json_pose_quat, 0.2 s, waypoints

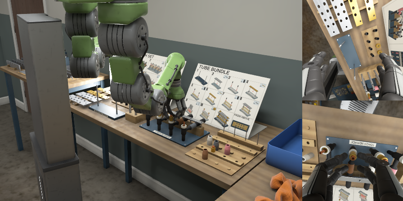R 451 109 955, 0 0 -100, -43 90 0, 23, tips 19 -19 147, 18 19 147, -18 19 146, -18 -19 146. L 302 589 1068, 0 0 -100, 100 -9 0, 126, tips 18 74 147, 18 -74 147, -18 -74 147, -18 74 147. Base. Camera -263 -995 1529, 44 82 -35, 88 -48 0
{"right": {"position": [0.451, 0.109, 0.955], "rotation": [0.000, -0.221, 0.975, -0.002], "gripper": 0.023, "thumb": [0.019, -0.019, 0.147], "index": [0.018, 0.019, 0.147], "middle": [-0.018, 0.019, 0.146], "ring": [-0.018, -0.019, 0.146]}, "left": {"position": [0.302, 0.589, 1.068], "rotation": [0.001, -0.738, -0.675, 0.000], "gripper": 0.126, "thumb": [0.018, 0.074, 0.147], "index": [0.018, -0.074, 0.147], "middle": [-0.018, -0.074, 0.147], "ring": [-0.018, 0.074, 0.147]}, "base": [0.000, 0.000, 0.000]}

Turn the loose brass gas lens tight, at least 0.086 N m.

{"right": {"position": [0.436, 0.119, 0.955], "rotation": [-0.001, -0.659, 0.753, -0.001], "thumb": [0.019, -0.018, 0.147], "index": [0.018, 0.020, 0.147]}, "left": {"position": [0.302, 0.588, 1.068], "rotation": [-0.001, -0.743, -0.670, 0.002]}}
